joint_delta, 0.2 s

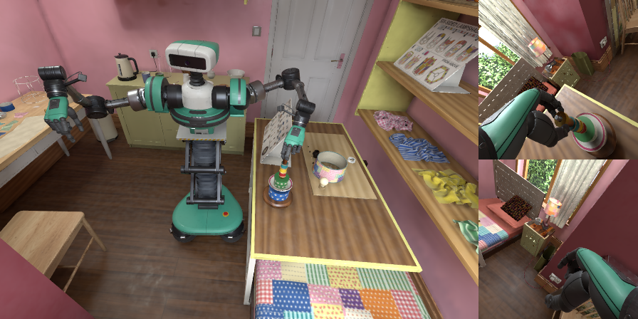R joints 38 76 13 105 89 -100 15, 417 -410 1208, 0 17 -99, 100 10 1, 39, tips 15 10 125, 15 83 126, 6 44 74, -10 40 66, -21 39 59. L joints 67 119 -57 121 121 -56 -27, 354 425 1072, -1 0 -100, -88 47 1, 23, tips 20 -28 124, 24 -67 126, 5 -64 124, -10 -41 57, -21 -40 52. Torso joints 272. Base. Camera 1147 172 1705, -77 4 -64, 2 100 3

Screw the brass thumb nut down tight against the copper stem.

R498499504499499499499501t500500500i500501500m500500500r500500500l501500500 L498502503502498502507485t491480493i498513496m501507497r499499499l500499499 B500500500
